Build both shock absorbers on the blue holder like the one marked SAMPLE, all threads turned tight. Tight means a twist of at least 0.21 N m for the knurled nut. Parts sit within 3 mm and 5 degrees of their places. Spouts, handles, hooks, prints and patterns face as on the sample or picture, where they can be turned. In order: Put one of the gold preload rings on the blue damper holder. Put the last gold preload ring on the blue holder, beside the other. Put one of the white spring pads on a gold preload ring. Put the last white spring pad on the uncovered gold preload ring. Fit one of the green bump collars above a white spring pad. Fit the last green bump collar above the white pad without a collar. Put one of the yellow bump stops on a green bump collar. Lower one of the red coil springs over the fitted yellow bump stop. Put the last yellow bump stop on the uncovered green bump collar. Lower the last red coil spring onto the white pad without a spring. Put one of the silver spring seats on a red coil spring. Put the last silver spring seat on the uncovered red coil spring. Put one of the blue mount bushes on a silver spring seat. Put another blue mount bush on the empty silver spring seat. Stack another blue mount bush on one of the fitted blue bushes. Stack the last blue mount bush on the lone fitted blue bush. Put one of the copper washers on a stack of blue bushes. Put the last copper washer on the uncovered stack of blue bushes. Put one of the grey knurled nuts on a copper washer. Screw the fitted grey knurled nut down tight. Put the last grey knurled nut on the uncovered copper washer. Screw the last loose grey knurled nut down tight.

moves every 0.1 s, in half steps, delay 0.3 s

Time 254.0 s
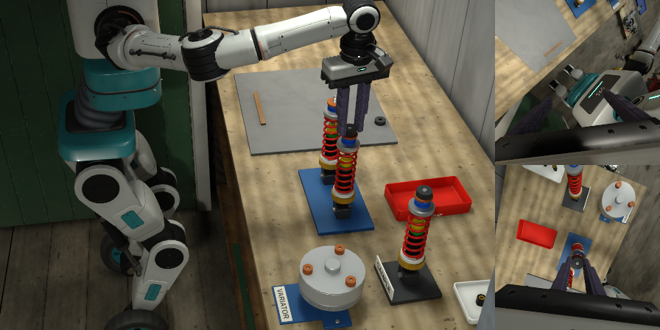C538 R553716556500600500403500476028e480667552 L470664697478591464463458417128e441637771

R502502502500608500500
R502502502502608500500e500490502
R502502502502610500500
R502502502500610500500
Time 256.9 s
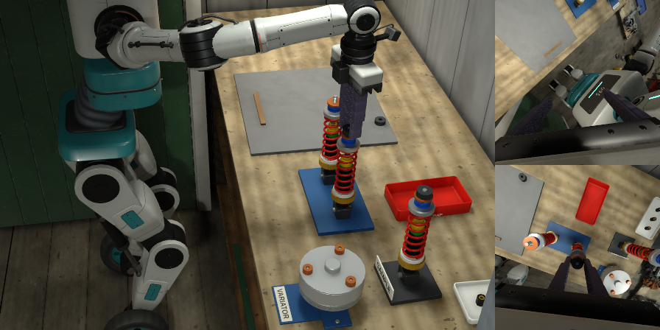C538 R553716557500600500537500407043e479663554 L470664697478591464463458417128e441637771

R500500500500476500500
R500500500500452500500
R500502500500426500500
R500502500500404500500e500500500
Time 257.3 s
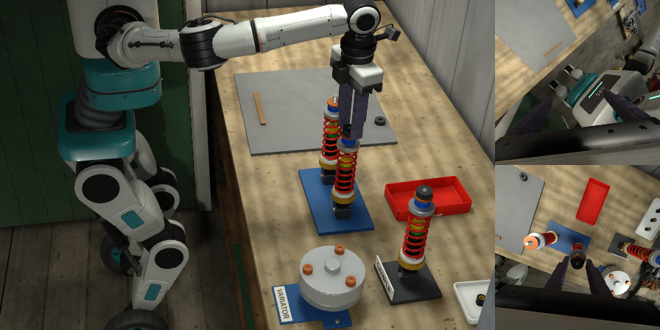C538 R553716557500600500538500407042e479663554 L470664697478591464463458417128e441637771

R500500500500392500500
R500498500500390500500
R500500500500392500500
R500500500500392500500
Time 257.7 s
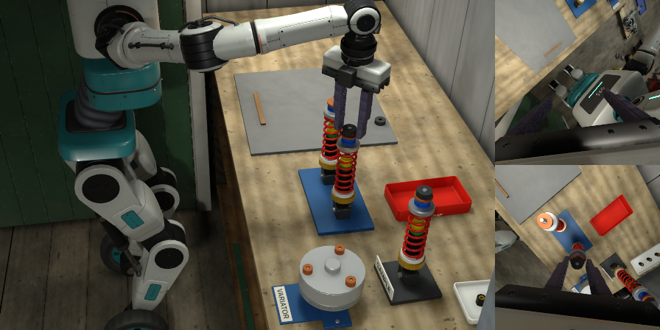C538 R553716557500600500585500447042e480663553 L470664697478591464463458417128e441637771

R500500500500390498500
R500500500500390498500
R500500498500390500500e500498502
R500500500500390500500
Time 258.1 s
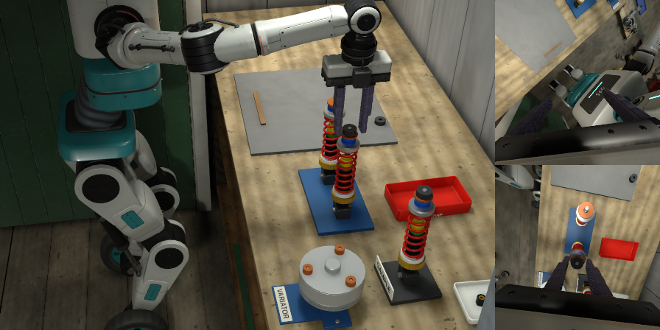C538 R553716557500600500597500526042e480665553 L470664697478591464463458417128e441637771

R502498502500392500500
R500500500500392500500
R500500500500390500500
R498502500500390500500
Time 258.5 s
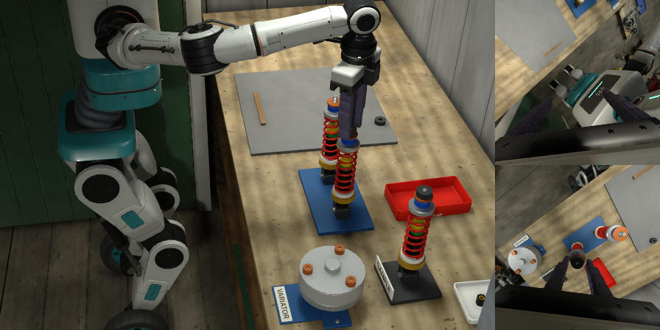C538 R553716557500600500547500588042e480665553 L470664697478591464463458417128e441637771

R500500500500392498500
R500500498500392498500e498498498
R500500500500390500500
R500500502500390500500
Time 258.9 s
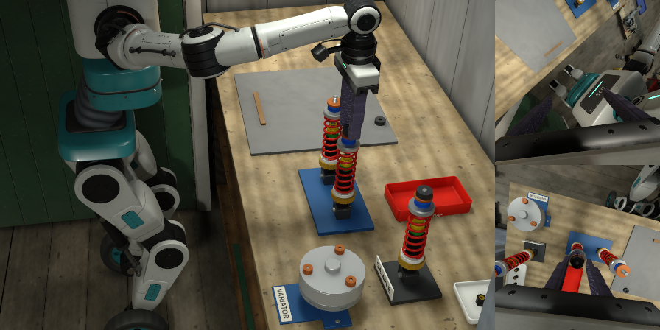C538 R553716557500600500468500595042e480666553 L470664697478591464463458417128e441637771

R500500500500390500500
R500500498500392500500
R500500500500392500500
R500500500500390500500
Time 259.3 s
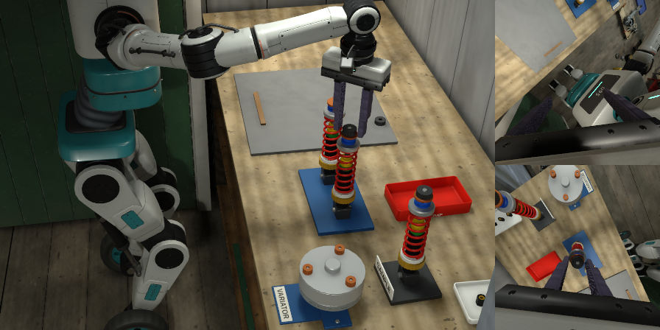C538 R553716557500600500409500541042e480667553 L470664697478591464463458417128e441637771

R500500500498390500500e498498500
R500500500500392500500
R500500500500392500500
R500500500500394500500
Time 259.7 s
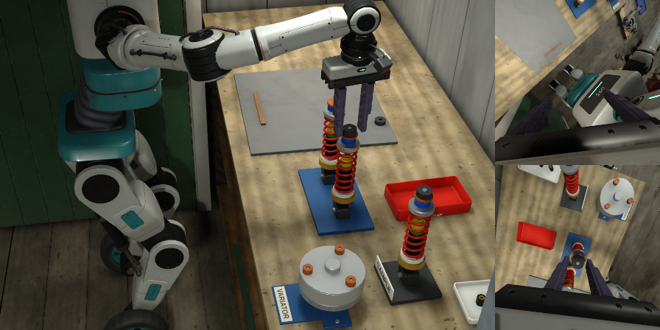C538 R553716556500600500408500461042e481668552 L470664697478591464463458417128e441637771

R500500500500412500500
R500500500500438500500
R500500500500468500500
hold
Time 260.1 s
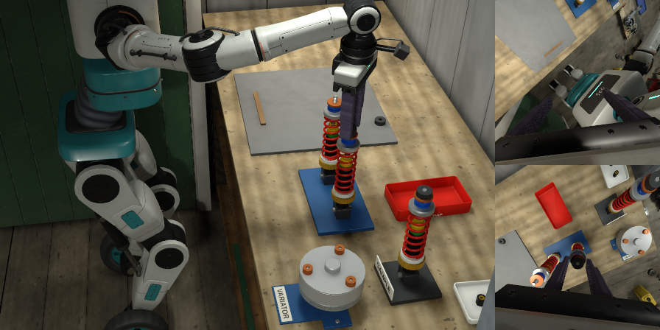C538 R553716557500600500455500411042e481668552 L470664697478591464463458417128e441637771

R500500500500498500500
R500500500500500500460
R500500500500500500460
R500500500500500500460
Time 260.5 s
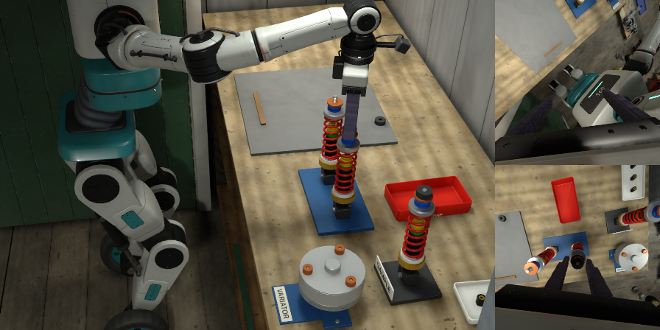C538 R553716557500600500482500402042e481669552 L470664697478591464463458417128e441637771

hold
R500500500500500500471
hold
R500500500500504500500
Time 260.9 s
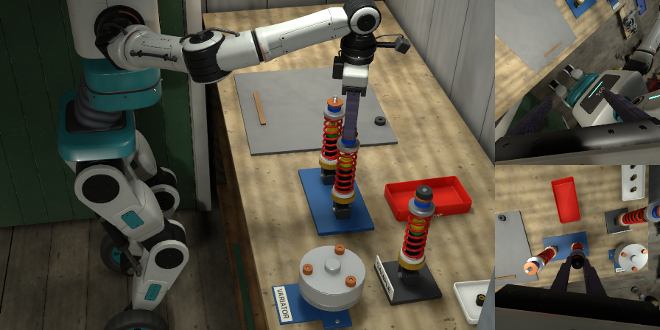C538 R553716556500600500483500402029e481669552 L470664697478591464463458417128e441637771

R500500500500524500500
R500500500500548500500e496492500
R500500500500574500500
R500500500500596500500
R500500500500608500500
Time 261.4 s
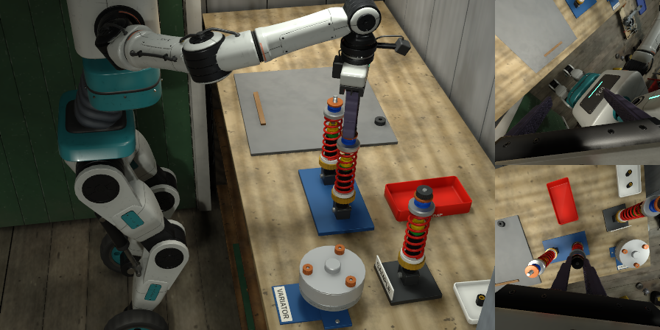C538 R553716556500600500471500404028e481669552 L470664697478591464463458417128e441637771

R500500500500610500500
R500500502500608500500
R502500502500608500500
R502500502500610500500e500492504
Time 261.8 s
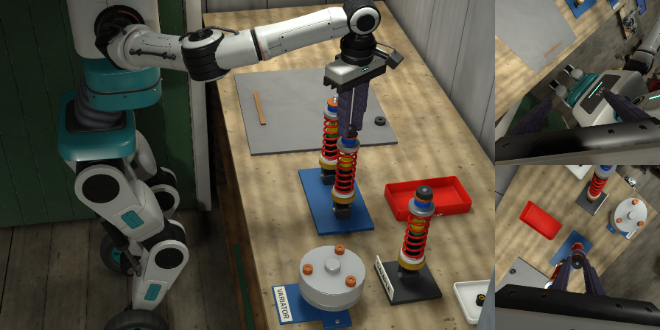C538 R553716556500600500421500439028e480668552 L470664697478591464463458417128e441637771

R502500502500610500500
R502500500500608500500
R502500500500608500500
R502500502500610500500
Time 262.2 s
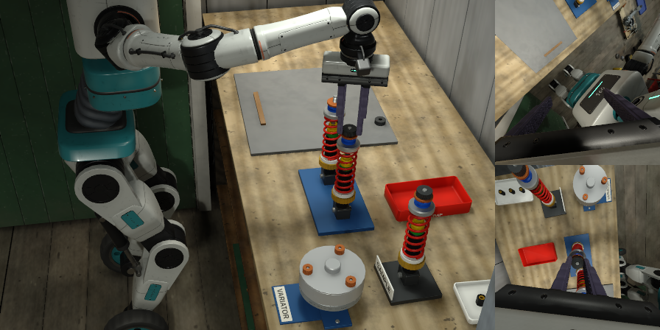C538 R553716556500600500403500526028e480667552 L470664697478591464463458417128e441637771

R502500502502610500500e500492502
R502500502502610500500
R502500500500610500500
R502500500500608500500
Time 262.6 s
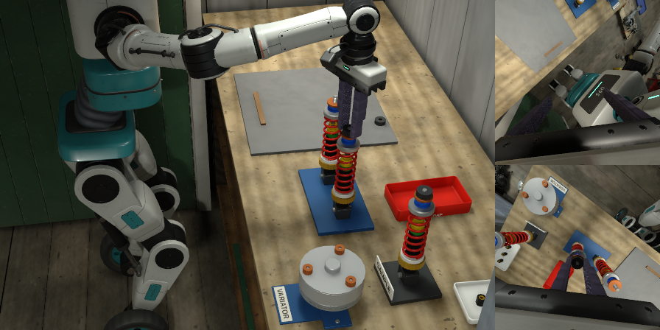C538 R553716556500600500444500583028e480667552 L470664697478591464463458417128e441637771

R502500500500608500500
R502500500500610500500
R502500500500610500500e496494502
R502500500500608500500
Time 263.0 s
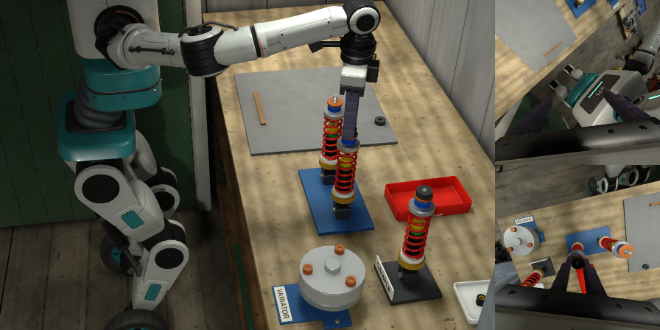C538 R553716556500600500532500595028e480666553 L470664697478591464463458417128e441637771

R502500500500608500500
R502500500500610500500
R502500500500610500500e498494502
R502500500500610500500
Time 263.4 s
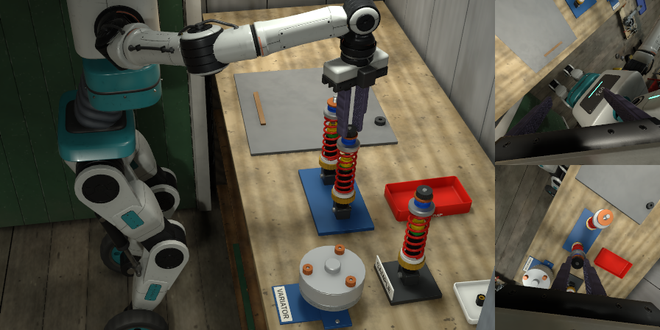C538 R553716557500600500591500542028e480665553 L470664697478591464463458417128e441637771

R502500500500610500500
R502500500500608500500
R500500500500604500500e498492502
R500500500500588500500
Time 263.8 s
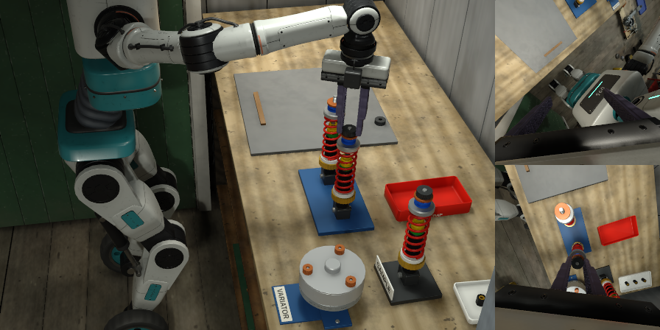C538 R553716557500600500593500462028e480664553 L470664697478591464463458417128e441637771

R500500500500564500500
R500500500500534500500
hold
hold
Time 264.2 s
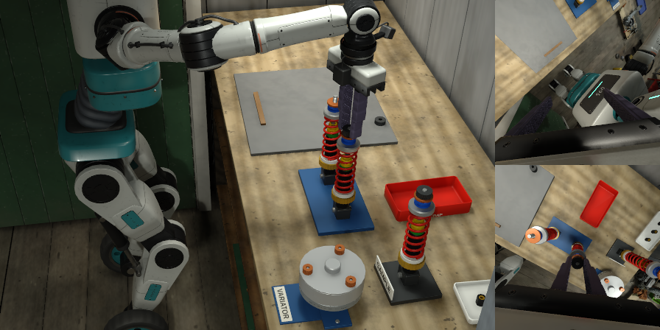C538 R553716556500600500546500411028e479663553 L470664697478591464463458417128e441637771

R500500500500500500514
hold
hold
hold
hold
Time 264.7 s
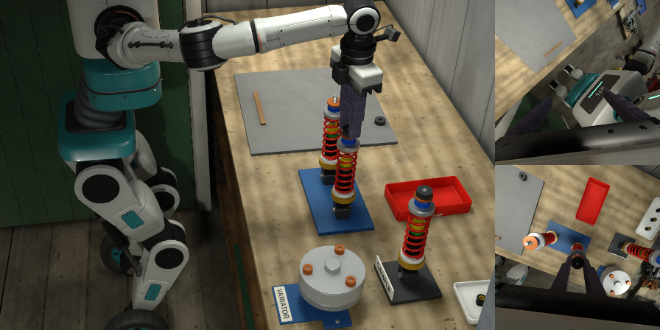C538 R553716556500600500537500407028e479663554 L470664697478591464463458417128e441637771

hold
R500500500500496500500
R500500500500476500500
R500500500500452500500
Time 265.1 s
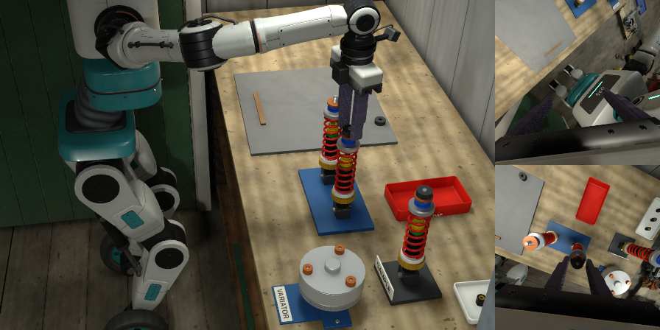C538 R553716557500600500538500407042e479663554 L470664697478591464463458417128e441637771

R500500500500426500500
R500500500500404500500
R500500500500394500500e500500500
R500500500500390500500
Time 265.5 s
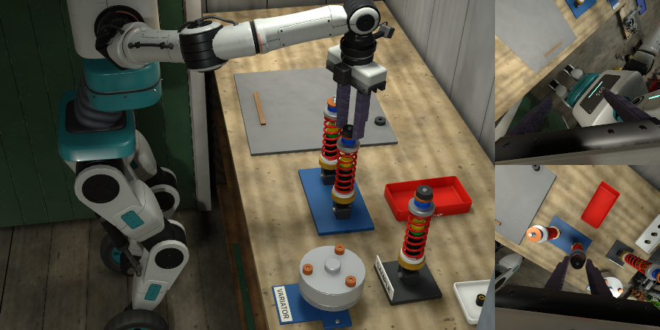C538 R553716557500600500560500420042e479663553 L470664697478591464463458417128e441637771

R500500500500390500500
R500500500500392500500
R500500498500392500500
R500500500500390498500
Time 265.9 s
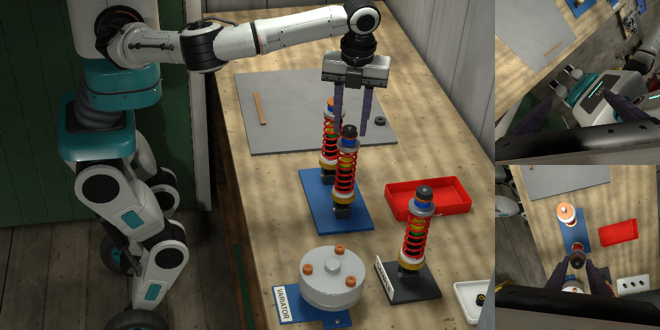C538 R553716557500600500599500486042e480664553 L470664697478591464463458417128e441637771

R500500500500390498500e498500498
R500500500500392500500
R502500500500392500500
R502500500500390500500
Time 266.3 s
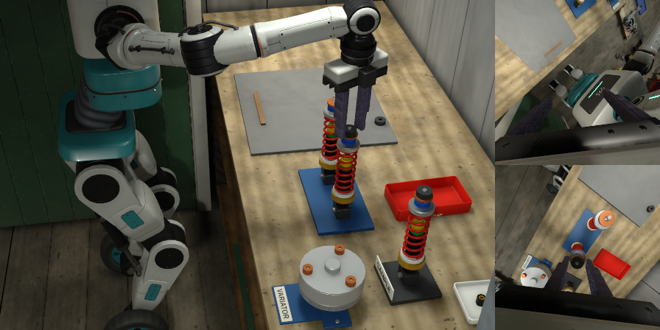C538 R553717557500600500578500563042e480665553 L470664697478591464463458417128e441637771

R500500500500390500500
R498500500500392500500
R500500500500392498500e500496498
R500500500500390498500
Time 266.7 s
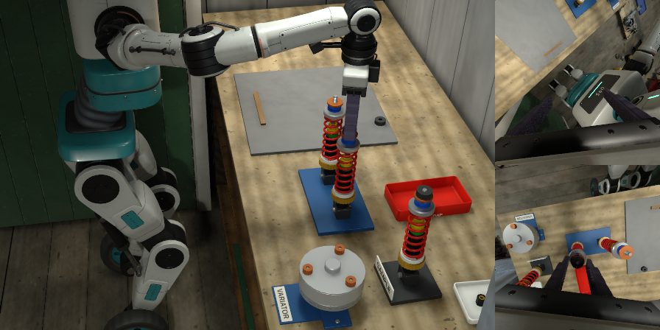C538 R553716556500600500508500600042e480666553 L470664697478591464463458417128e441637771

R500500500500390500500
R500502500500392500500
R500500500500392500500
R500500500500390500500
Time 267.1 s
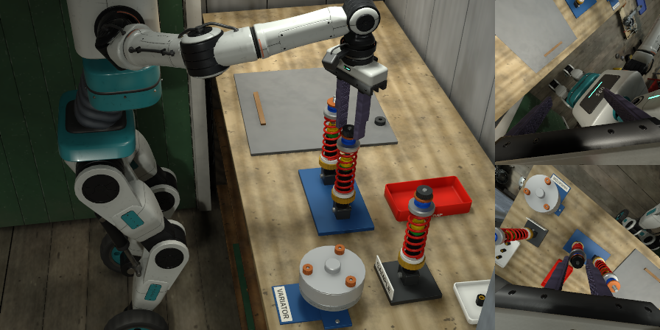C538 R553716557500600500432500574042e480666553 L470664697478591464463458417128e441637771

R500500500500390500500
R500500500500392500500
R500500500498392500500e498498500
R500500500500390500500
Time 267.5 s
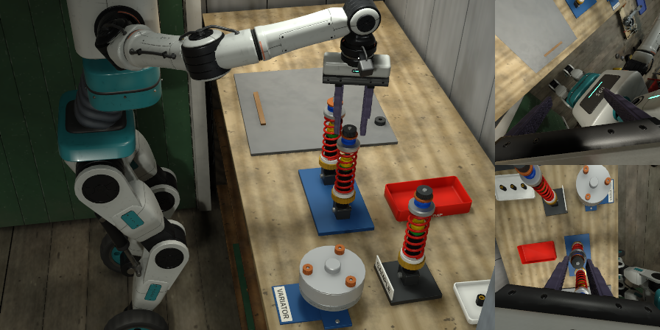C538 R553717557500600501400500501042e480668552 L470664697478591464463458417128e441637771

R500500500500390500500
R500500500500396500500
R500500500500414500500
R500500500500438500500
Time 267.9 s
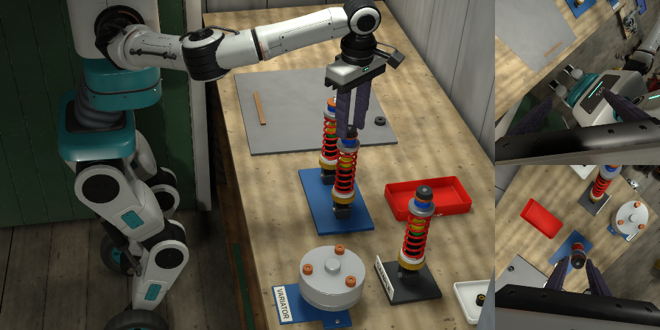C538 R553716557500600500431500428042e481668552 L470664697478591464463458417128e441637771

R500500500500466500500
hold
hold
R500500500500500500460
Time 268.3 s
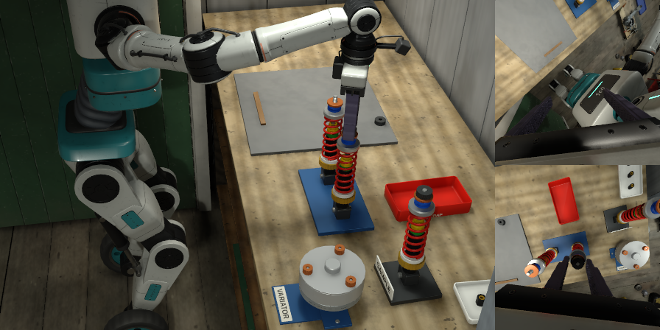C538 R553716557500600500481500402042e481669552 L470664697478591464463458417128e441637771

R500500500500500500460
R500500500500500500460
hold
R500500500500500500490
R500500500500500500490
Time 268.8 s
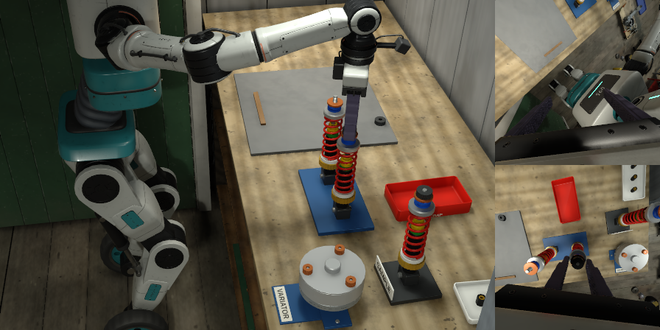C538 R553717557500600500483500401033e481669552 L470664697478591464463458417128e441637771

R500500500500506500490
R500500500500532500500
R500500500500564500500e496492500
R500500500500588500500
R500500502500604500500
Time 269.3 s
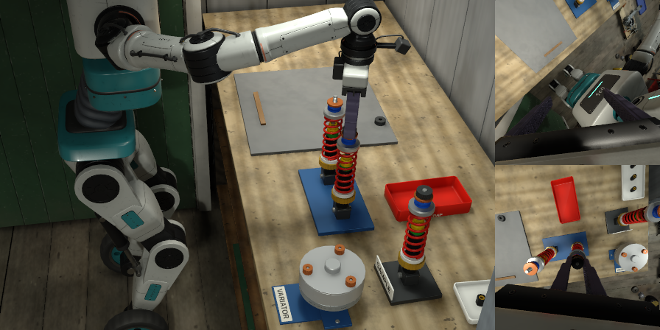C538 R553717556500600500481500402028e481669552 L470664697478591464463458417128e441637771

R500500502500610500500
R500500502500610500500
R500500502500612500500
R500500502500612500500e498492502
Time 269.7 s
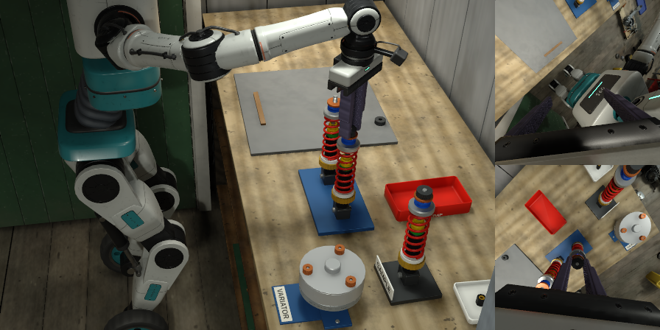C538 R553717556500600500428500430028e481668552 L470664697478591464463458417128e441637771

R502500502500612500500
R502500502500612500500
R502500502500610500500
R502500502500610500500
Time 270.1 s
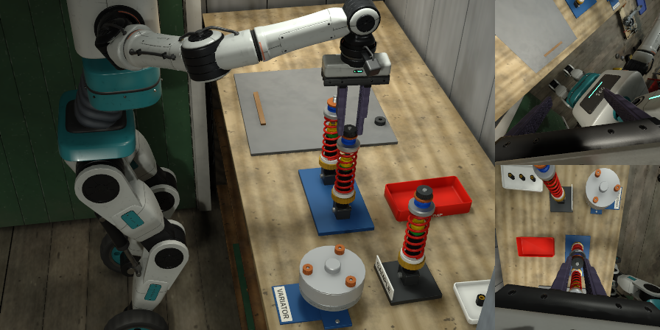C538 R553717556500600500400500506028e480667552 L470664697478591464463458417128e441637771

R502500502500612500500
R502500502500610500500e498494502
R502500502500598498500
R502500500500580498500
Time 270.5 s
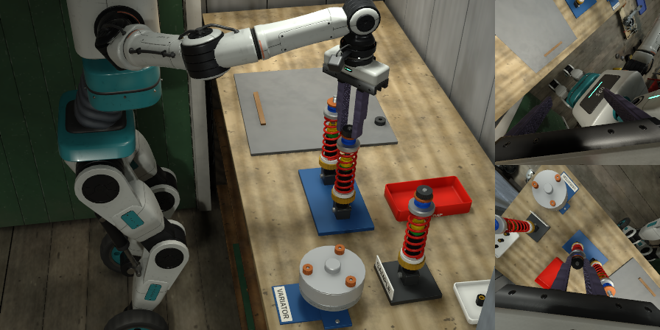C538 R553717556500600500437500578028e480667553 L470664697478591464463458417128e441637771

R500500500502548500490
R500500500500520500490
R500500500500504500490
hold
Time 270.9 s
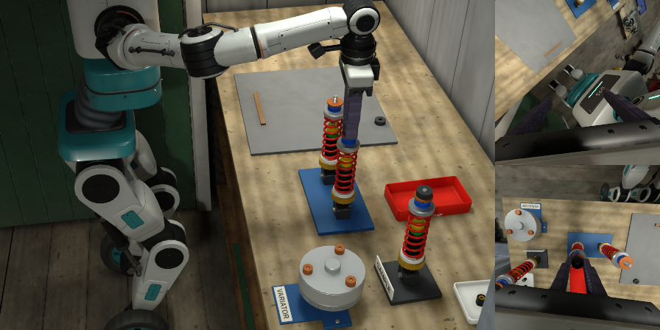C538 R553717556500600500503500600030e480666552 L470664697478591464463458417128e441637771

hold
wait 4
R500500500500524500500
R500500500500544500500
R500500500500534500500
